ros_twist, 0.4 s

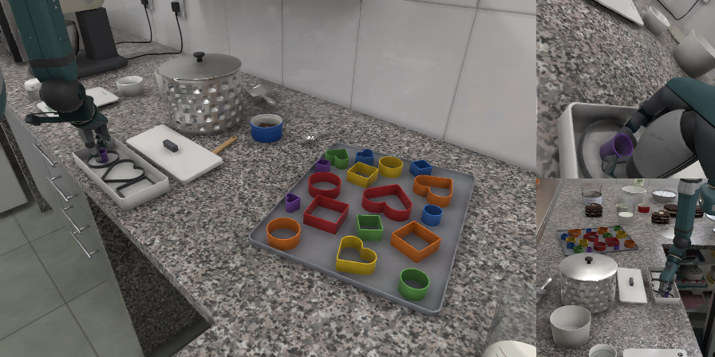R 271 416 26, -2 4 -100, 52 85 2, 11, tips 16 29 124, 15 66 125, 7 43 68. Base. Camera 190 -519 498, 43 71 -56, 84 -53 -3

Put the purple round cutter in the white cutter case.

twist: {linear: {x: 0.000, y: 0.000, z: -0.002}, angular: {x: 0.00, y: 0.00, z: 0.00}}
gripper: {position: 0.016}
thumb: {thumb_x: 0.001, thumb_y: -0.016, thumb_z: 0.001}
index: {index_x: -0.001, index_y: 0.015, index_z: 0.002}
middle: {middle_x: 0.000, middle_y: 0.000, middle_z: 0.000}
cmd_vel: {linear: {x: 0.000, y: 0.000}, angular: {z: 0.000}}
